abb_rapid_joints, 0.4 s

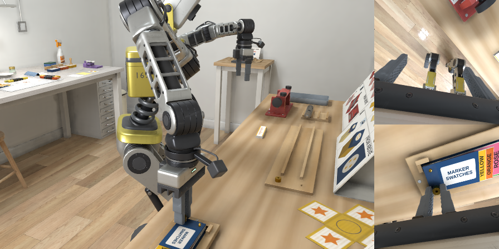R joints 38 135 -102 89 -40 48 147, -13 -664 41, 0 0 -100, -61 -79 0, 15. L joints 104 44 -87 115 -75 97 -108, 375 150 167, 0 0 -100, 0 -100 0, 110. Torso joints 322. Base. Camera -98 -1232 435, 15 93 -33, 99 -16 1
T_ROB_R: MoveAbsJ [37.8,135.2,-102.4,88.8,-39.8,48.2,146.6], vmax, fine, tool0;
T_ROB_R: g_MoveTo 15.0;
T_ROB_L: MoveAbsJ [104.4,44.1,-86.8,115.1,-74.9,97.5,-107.7], vmax, fine, tool0;
T_ROB_L: g_MoveTo 110.0;
Set_torso [321.7];
Set_base [0.0,0.0,0.0];

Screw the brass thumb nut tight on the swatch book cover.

T_ROB_R: MoveAbsJ [37.9,135.2,-102.4,88.8,-39.9,48.3,146.2], vmax, fine, tool0;
T_ROB_R: g_MoveTo 30.0;
